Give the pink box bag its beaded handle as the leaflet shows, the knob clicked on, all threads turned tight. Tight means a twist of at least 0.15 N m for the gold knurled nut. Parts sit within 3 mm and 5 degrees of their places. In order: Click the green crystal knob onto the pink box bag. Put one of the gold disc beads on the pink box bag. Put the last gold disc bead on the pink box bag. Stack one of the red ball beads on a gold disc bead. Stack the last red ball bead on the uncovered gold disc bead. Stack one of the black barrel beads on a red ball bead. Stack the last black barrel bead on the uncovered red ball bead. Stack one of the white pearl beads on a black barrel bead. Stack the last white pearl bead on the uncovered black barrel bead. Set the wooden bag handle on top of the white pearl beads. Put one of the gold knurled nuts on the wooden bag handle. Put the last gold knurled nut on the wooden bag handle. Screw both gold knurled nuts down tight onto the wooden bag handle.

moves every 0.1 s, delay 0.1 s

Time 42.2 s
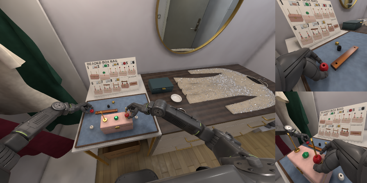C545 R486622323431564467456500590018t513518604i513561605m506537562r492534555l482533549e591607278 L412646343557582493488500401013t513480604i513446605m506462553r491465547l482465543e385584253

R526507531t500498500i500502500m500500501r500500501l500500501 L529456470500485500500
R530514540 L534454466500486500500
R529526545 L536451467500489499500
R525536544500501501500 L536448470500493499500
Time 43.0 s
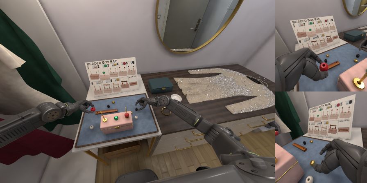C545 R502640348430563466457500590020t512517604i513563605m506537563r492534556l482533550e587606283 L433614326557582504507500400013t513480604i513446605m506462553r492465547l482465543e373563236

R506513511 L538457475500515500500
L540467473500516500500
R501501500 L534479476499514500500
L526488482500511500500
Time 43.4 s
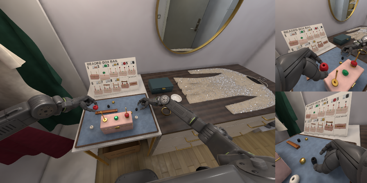C545 R504644352430563466456500590020t512517604i513563605m506537563r492534556l482533550e585607284 L445600317557582495491500400013t513480604i513446605m506462553r492465547l482465543e373561236

L515495490
L507499495
hold
hold
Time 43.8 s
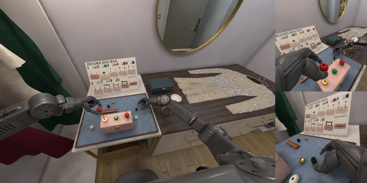C545 R504644352430563466456500590020t512517604i513563605m506537563r492534556l482533550e585607284 L450598314556582491484500401013t513480604i513446605m506462553r492465547l482465543e373561237

hold
Lt502487497r500499500l500499500
hold
hold
R498502498 L501502501499500500500
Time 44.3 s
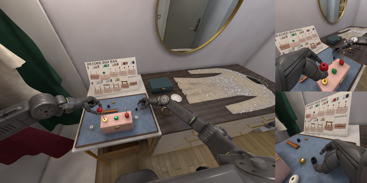C545 R504644352430563466457500590020t512517604i513563605m506537563r492534556l482533550e585607284 L450598314557582491484500401013t513480604i513445605m506462553r492464547l482465543e373561237

R495504496 L501504502
R493507495 L501505502
R491508494 L500505500
R491509494 L500505499
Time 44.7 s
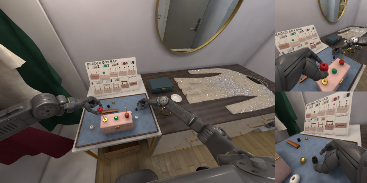C545 R502646351430563466457500590020t512517604i513563605m506537563r492534556l482533550e583608283 L450600315557582490484499401013t513480604i513445605m506462553r492464547l482465543e373562238

R491508494t500502500i500498500 L500505499
R493506495t500504500i500496500 L500508499
R496503497 L501512499
Rt500504500i500496500 L501518499
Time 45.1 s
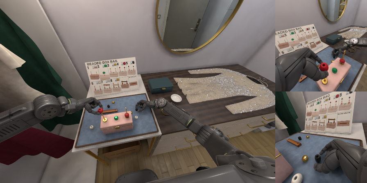C545 R499649350430563466456500590017t513519604i513560605m506537563r492534556l482533550e582609283 L450602315557582490484499401013t513480604i513445605m506462553r492464547l482465543e373563238

R500500499i500496500 L501523499
Rt500503500i500496500 L501528499
Ri500496500 L501531499e502507504
Rt500503500i500496500 L501530499
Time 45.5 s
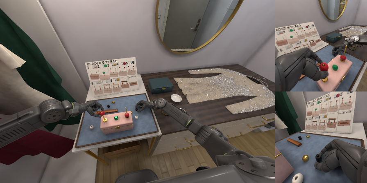C545 R499649349430563466457500590011t513522604i513555605m506537563r492534556l482533550e582609283 L450610315557582490484499401013t513480604i513446605m506462553r492464547l482465543e374566239

Rt500503500i500496500 L501528499t501491498i501509498
Rt500499500i500499500 L501524499t500497499i500503499
Rt500503500i500496499m500500499r500500499l500500499 L501519499t500501500i500499500
Rt500508498i501492497m500500497r500500498l501500498 Lt500501500i500499500
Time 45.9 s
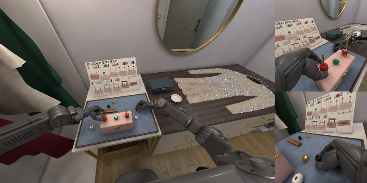C545 R499649349430563466457500590010t513523604i513553605m506537563r492534556l482533550e582609283 L450620315557582490484499401014t513481604i513445606m506462553r492464547l482465543e375568240

Rt501512497i502490497r500500497 Lt500501500i500498500
Rm500500497l501500498 Lt500502500i500498500
Rt501512497i502490497m500500497r500500498l501500498 L501500499t500505500i500493500m500500501r500501501l500501501
Rt501511497i501489497r500500498l500500498 Lt500508500i500491500m500501505r500501504l500500502
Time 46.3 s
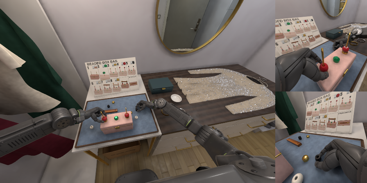C545 R499649349430563466457500590007t513525604i514552605m506537559r492534553l483533548e582609283 L450622315557582490484499401018t513483604i513442606m506462553r492464547l482465543e375569240

Rm500500497r500500498l500500498 Lt500505500m500500505r500501503l500501503
Rr500500498l500500498 Lt500501500m500500505r500501506l501502505
Lm500500505r500501504
Rm500500498r500500498l500501498 Lr500501504l500500501
